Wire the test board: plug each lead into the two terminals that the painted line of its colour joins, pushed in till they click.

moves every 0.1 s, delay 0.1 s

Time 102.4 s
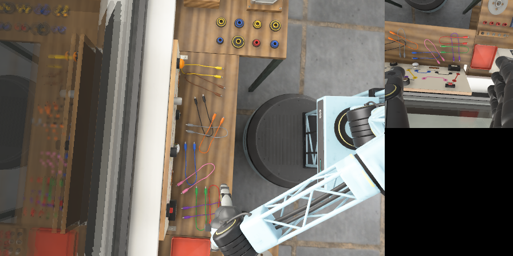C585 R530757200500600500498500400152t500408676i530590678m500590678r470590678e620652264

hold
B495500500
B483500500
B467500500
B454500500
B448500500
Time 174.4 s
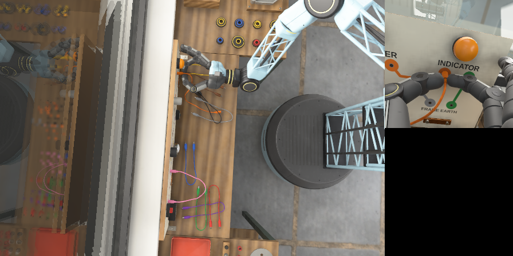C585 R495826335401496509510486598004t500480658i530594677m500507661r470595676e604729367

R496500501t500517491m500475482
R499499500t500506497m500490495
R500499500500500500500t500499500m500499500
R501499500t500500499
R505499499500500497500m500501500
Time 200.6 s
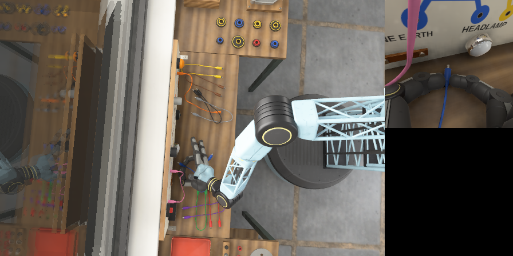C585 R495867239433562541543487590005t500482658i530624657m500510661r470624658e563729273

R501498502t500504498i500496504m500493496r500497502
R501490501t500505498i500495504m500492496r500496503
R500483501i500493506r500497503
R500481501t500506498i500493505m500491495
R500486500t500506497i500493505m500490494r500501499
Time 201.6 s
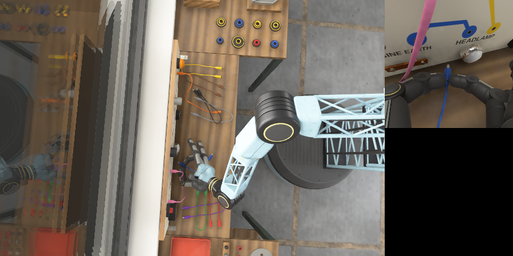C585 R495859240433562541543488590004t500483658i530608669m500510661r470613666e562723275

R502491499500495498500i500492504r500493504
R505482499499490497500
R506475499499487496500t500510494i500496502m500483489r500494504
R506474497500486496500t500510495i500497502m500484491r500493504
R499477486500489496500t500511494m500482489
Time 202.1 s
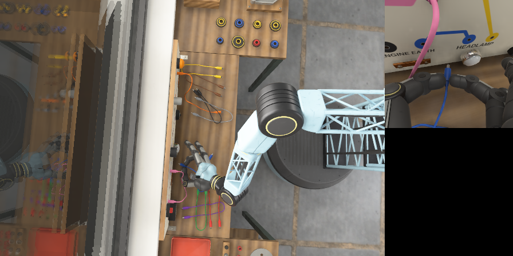C585 R497855239431564534534487593004t500483658i530598674m500510661r470606671e562713280

R492483479500494497500t500512494m500481488r500498501
R486491480500497499500r500499500
R484497487500499500500t500510495i500499500m500484490r500498501
R489500494m500483490
Rt500510494i500499500r500496501
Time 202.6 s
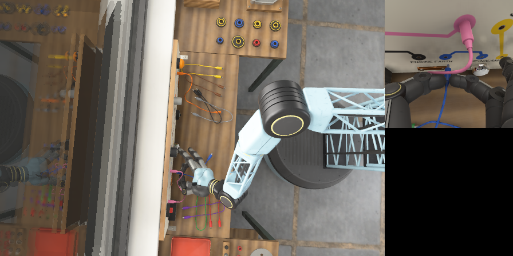C585 R493846231430567524520485597004t500483658i530596676m500510661r470600674e562706278

Rr500497501
hold
Rr500498501
R497500501
R493500501
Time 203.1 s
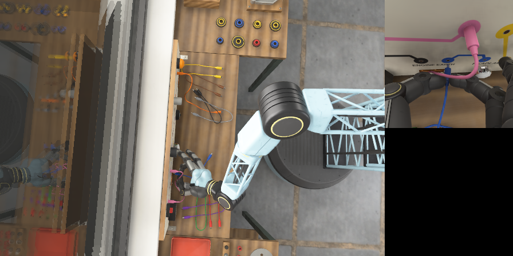C585 R492846230430567524520486597004t500483659i530595676m500510662r470596676e562706278

R492499501
R495498501
R498498501501498504500
R499499501502497508500t500512493m500480487
R500501501502497511500t500514492m500477485
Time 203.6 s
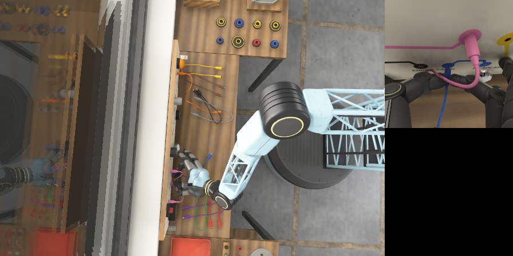C585 R489845230429566524519486597004t500483659i530595676m500510662r470594676e562706277

R500501501502496513500t500512493i500499500m500480487
R500502501502496514500t500514492m500477485
R500502501502496515500t500516490m500475482
R500502501502496515500t500518489i500501500m500472480
R500502502502496514500t500520487m500470477
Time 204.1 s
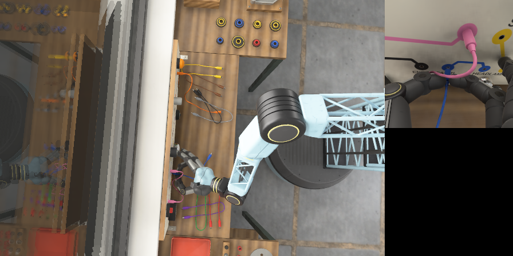C585 R489845231414547521516486598004t500483659i530593676m500510661r470594676e562714274

R499501502502496514500m500469476
R499501502502496515500
R499501502502496515500
R499502502502496515500
R499501502502497515500
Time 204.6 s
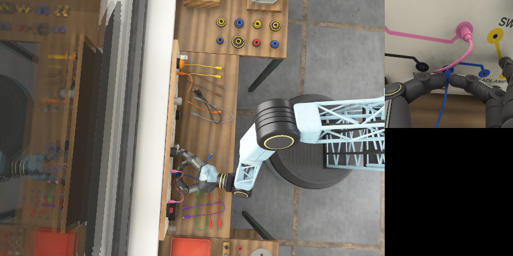C585 R490846231404524515512486598004t500483659i530595676m500510661r470594676e563725270

R498501502502497515500
R498501501502498514500
R498501501501499513500
R498500501501500509500
hold
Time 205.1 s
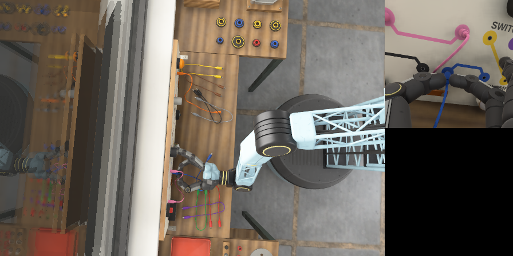C585 R490846231401499510510486599004t500483659i530595676m500510661r470594676e565739265

hold
R495499502500500501500
R491499503
R489498504
R488498504
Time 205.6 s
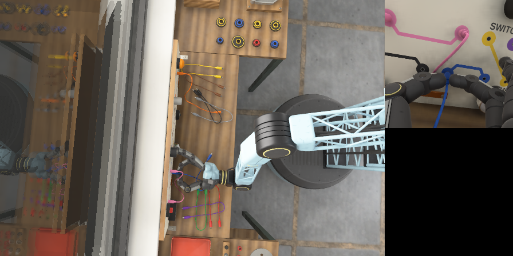C585 R489846231401495510510486598004t500483659i530595676m500510661r470594676e566741264

hold
hold
R494499503
hold
hold
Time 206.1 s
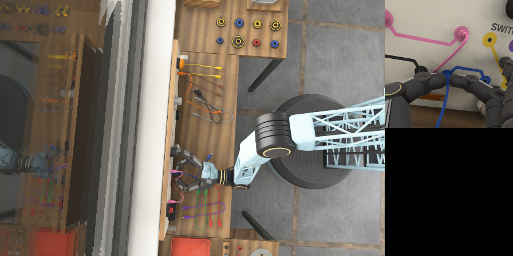C585 R488846232401495509510486599004t500483659i530595676m500510661r470594676e565741264

R496500501r500501500
R499500500500500500500t500515490i500508496m500477483r500508496
R500500500t500505496i500520489m500493493r500519490
R501500500t500503499i500520488m500500498r500522486
R505498500499501497500t500499499i500516489m500506499r500517489
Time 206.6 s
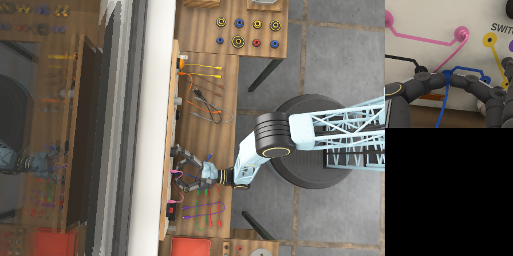C585 R488846232401495509510486599004t500483659i530602673m500510661r470602673e565740264

R510497500499501494500t500495499i500514489m500510499r500508493
R511495500499502489500t500490501m500513500r500507494
R509495499499502485500t500491500m500509500r500505496
R507495499498502483500t500495500m500504500
R507495499498502482500r500505496
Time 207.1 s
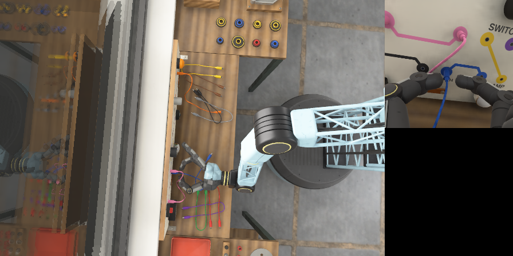C585 R492844231401510511510486599022t500477658i530624658m500522660r470617664e563731267

R508495499498503482500r500505495
R508495499498503482500r500504496
R507496499498502482500
R506495499498502483500r500505496
R505495499499502485500
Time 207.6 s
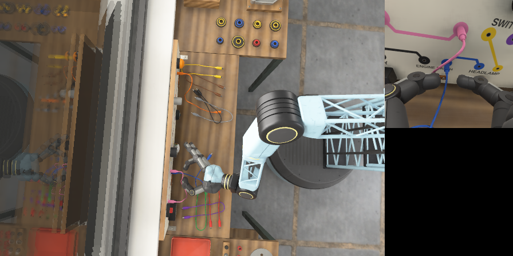C585 R496843231410541515510486599025t500475658i530624657m500523660r470620661e562713275

R505497499499501489500
R503499500499501494500r500501499
hold
R500499500500500499500
hold
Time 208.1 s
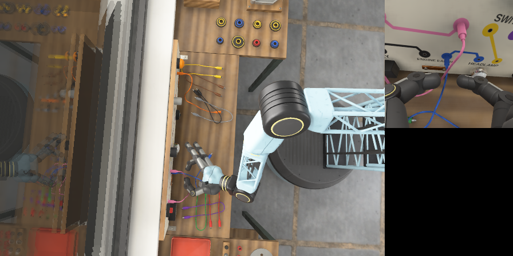C585 R499842231418555516510487599025t500475658i530624657m500523660r470625657e562705278

R500500500
R503499500
R515490497
R528480494
R539473492
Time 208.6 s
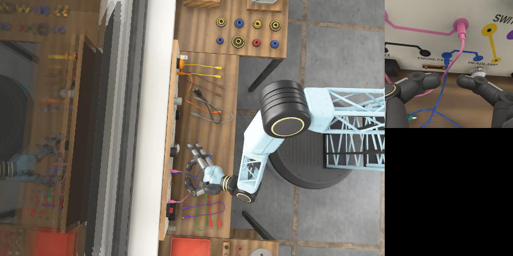C585 R501841230418555516510486599025t500475658i530624657m500523660r470625657e562703278

R543472491500501500500
R542475492500505500500
R537481495500509500500e501494491
R525493499500514499500e499507492
R513504503500518499500
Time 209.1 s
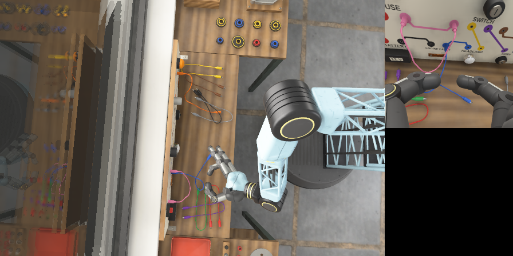C585 R522828227419555520516487598025t500475658i530624657m500523660r470625657e563694276

R507510504500520499500
R507511504500520499500
R507509504500520499500
R506510505500520499500
R506510504500520499500
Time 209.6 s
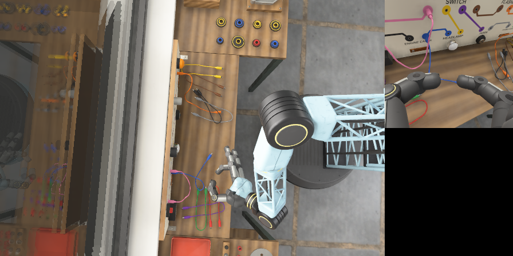C585 R528831229432557546548487587025t500475658i530624657m500523660r470625657e562704271

R507510504500520500500
R507510504499519500500
R506510505499519499500
R506509506499519499500
R507510505499519499500
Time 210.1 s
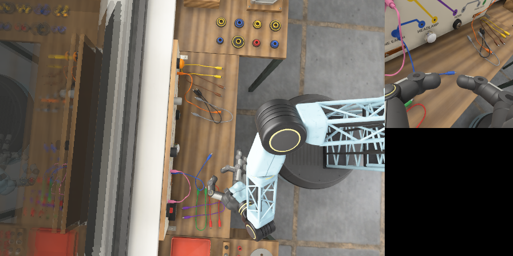C585 R532837232453559566575487565025t500475658i530624657m500523660r470625657e562715268

R507509505500519500500
R507510505500520500500e501510488
R506510504499519500500e501507490
R506509503499519499500e501511494
R506509505499519499500e501507492
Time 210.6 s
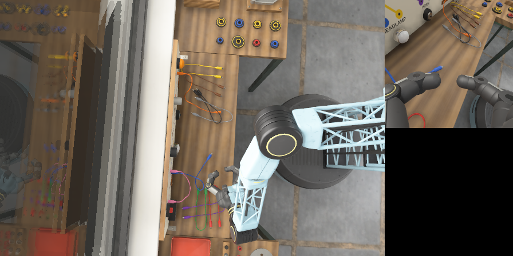C585 R535842235477559577592488537025t500475658i530624657m500523660r470625657e563722265

R506510505498519500500e501504495
R506509504498519500500
R506510505499520500500
R502512506499520500500
R494515505499517500500
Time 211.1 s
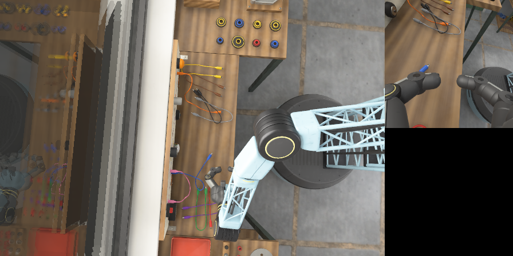C585 R540847237508561578599488500025t500475658i530624657m500523660r470625657e563728264

R477521505499511500500
R462525505
R462523503500501500500
R471517502
R484508501
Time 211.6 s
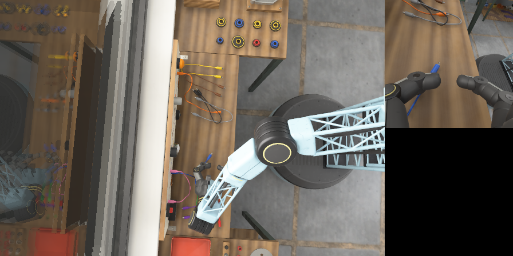C585 R529857239522562575597487482025t500475658i530624657m500523660r470625657e566742258

R494502501
hold
hold
hold
hold
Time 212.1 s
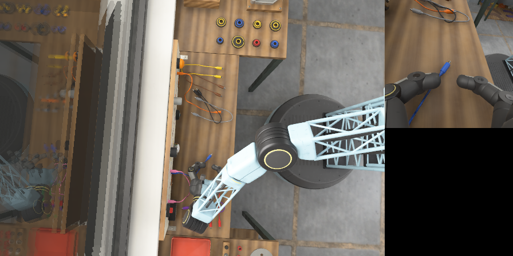C585 R524860239522562575598487482025t500475658i530624657m500523660r470625657e568745256

R500506506500502501500
R500512512500505501500
R501514515500506500500
R501512513500505500500
R500507507500503501500
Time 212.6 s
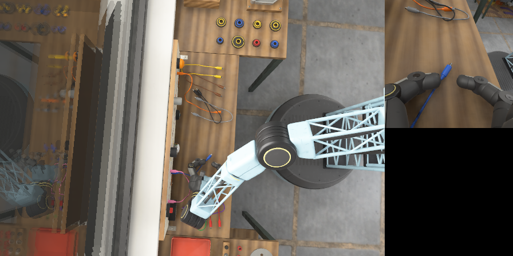C585 R524864243525562574597488477025t500475658i530624657m500523660r470625657e568749257

hold
hold
hold
hold
hold
